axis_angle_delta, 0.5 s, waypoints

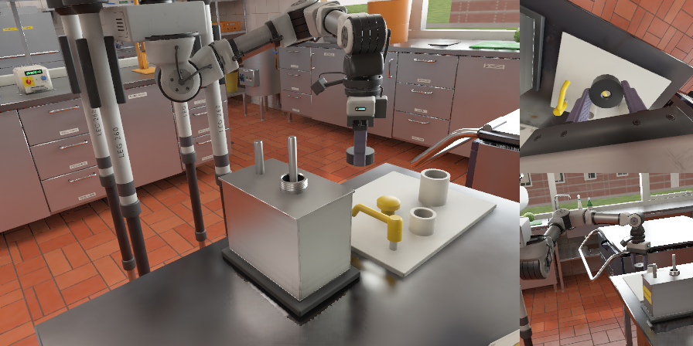R 690 176 1042, 0 1 -100, -65 76 0, 53. Camera 1186 -376 1330, -77 49 -40, 56 83 -7

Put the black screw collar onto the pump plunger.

position: 5.3 -14.7 11.8; rotation: -0.01 0.01 1.00 35.3; gripper: 4.3
